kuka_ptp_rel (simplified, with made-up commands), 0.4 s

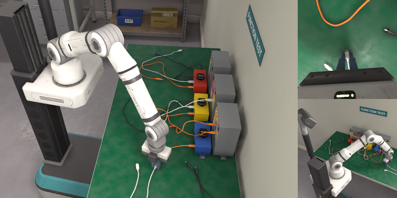R joints 32 55 89 0 37 -110, 569 -317 12, 0 0 -100, 98 -21 0, 12. Torso joints 540. Base. Camera 719 -1058 1090, -17 71 -68, 97 23 0

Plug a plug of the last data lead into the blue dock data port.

PTP_REL {A1 -0.10, A2 -1.10, A3 0.76, A4 0.01, A5 0.26, A6 1.07}
GRIP(0.1)
